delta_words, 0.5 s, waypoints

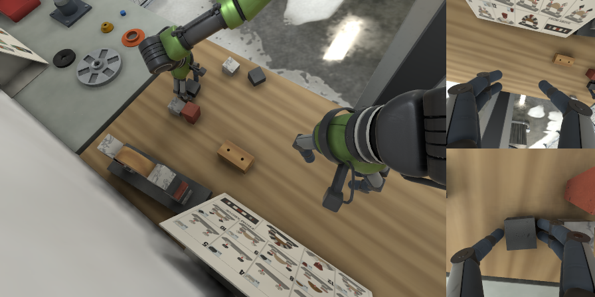R -201 716 558, 1 100 0, -42 1 -91, 55, tips 0 -37 145, 12 35 147, -12 35 147. L 124 418 147, 7 99 9, -86 1 50, 60, tips 0 39 145, 12 -38 146, -12 -38 147. Base. Camera 739, -12 91 41, 99 13 0

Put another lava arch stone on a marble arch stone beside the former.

R right 0 tipaway 0 close 32t500530491i500473494m500474494 L right 0 close 1t500500500i500500500m500500500 B500500500
